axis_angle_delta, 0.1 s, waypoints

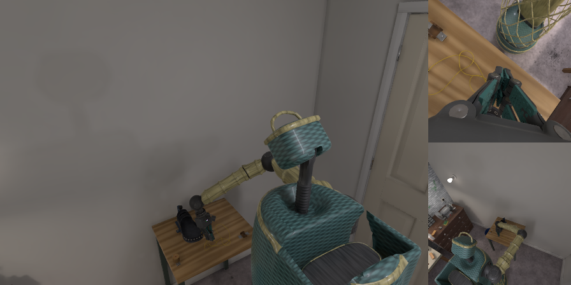R 612 121 118, -31 -15 -94, -44 90 0, 1. Camera -470 522 1313, 82 -35 -45, -42 -91 -5

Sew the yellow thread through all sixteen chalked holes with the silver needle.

position: 0.3 0.1 -0.4; rotation: 0.40 -0.92 0.01 3.2; gripper: 0.0
